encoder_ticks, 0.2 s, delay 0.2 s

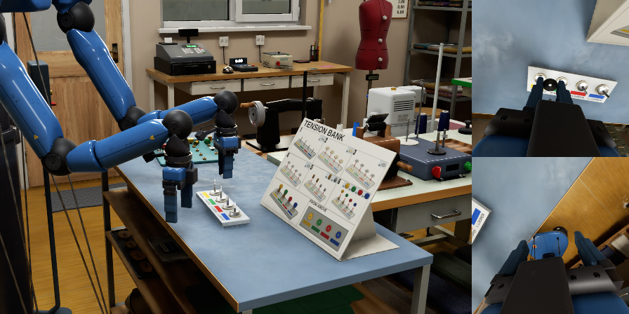R joints -9 23 91 0 -114 9, 556 -139 102, 0 0 -100, 0 -100 0, 94. L joints 0 24 87 0 -112 36, 571 214 93, 0 1 -100, 59 -81 0, 29. Torso joints 745. Base. Camera 1058 -1392 652, -26 92 -29, 96 27 1
1944,2311,3082,2047,751,2152,94,2044,2323,3043,2044,778,2463,29,745,0,0,2048

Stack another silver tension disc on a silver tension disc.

1944,2311,3083,2048,750,2152,94,1942,2393,2915,2048,840,2566,23,745,0,0,2048
